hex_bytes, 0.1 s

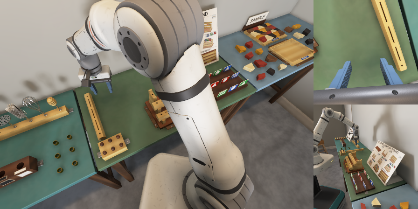R -236 522 419, 0 100 0, -99 0 -14, 56. Camera 673, 0 83 55, 100 0 0

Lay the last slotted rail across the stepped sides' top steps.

7E58E584E7EE7F771E7E6
